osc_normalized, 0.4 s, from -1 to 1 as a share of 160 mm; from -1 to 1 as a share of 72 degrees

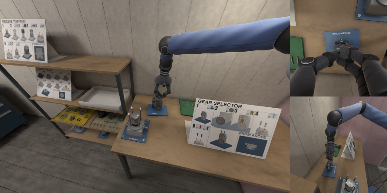R 743 59 996, -1 1 -100, -10 100 1, 0, tips 0 -10 176, 15 11 178, -15 5 176. Base. Camera 141 20 1452, 76 21 -62, 27 -96 0

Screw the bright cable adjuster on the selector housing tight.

[-0.012, -0.026, 0.003, 0.001, 0.004, -0.541, 1.00, 0.000, 0.000, 0.000, 0.000, 0.000, 0.000, 0.000, 0.000, 0.000, 0.000, 0.000, 0.000]
